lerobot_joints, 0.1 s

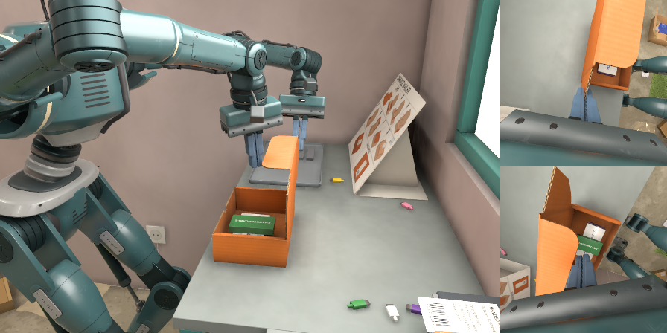R joints 113 25 -112 98 -70 68 -59, 462 -53 204, 5 14 -99, -81 -57 -12, 1. L joints 88 43 -89 86 108 -73 -48, 523 149 170, -1 -43 -90, -100 -4 3, 2. Torso joints 343. Base. Camera 646 -848 519, -22 90 -37, 97 23 -1
{"right_j1.pos": 113.0, "right_j2.pos": 25.1, "right_j3.pos": -111.8, "right_j4.pos": 97.9, "right_j5.pos": -69.7, "right_j6.pos": 68.0, "right_j7.pos": -59.2, "right_grip.pos": 1, "left_j1.pos": 87.8, "left_j2.pos": 43.2, "left_j3.pos": -88.7, "left_j4.pos": 85.6, "left_j5.pos": 108.3, "left_j6.pos": -72.9, "left_j7.pos": -47.9, "left_grip.pos": 2, "t1.pos": 343.1, "forward.pos": 0.0, "left.pos": 0.0, "turn_left.pos": 0.0}

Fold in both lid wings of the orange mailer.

{"right_j1.pos": 112.2, "right_j2.pos": 34.8, "right_j3.pos": -110.6, "right_j4.pos": 102.0, "right_j5.pos": -67.2, "right_j6.pos": 65.9, "right_j7.pos": -59.1, "right_grip.pos": 5, "left_j1.pos": 87.9, "left_j2.pos": 43.1, "left_j3.pos": -88.7, "left_j4.pos": 85.5, "left_j5.pos": 108.4, "left_j6.pos": -73.1, "left_j7.pos": -48.0, "left_grip.pos": 3, "t1.pos": 343.0, "forward.pos": 0.1, "left.pos": 0.0, "turn_left.pos": 0.0}
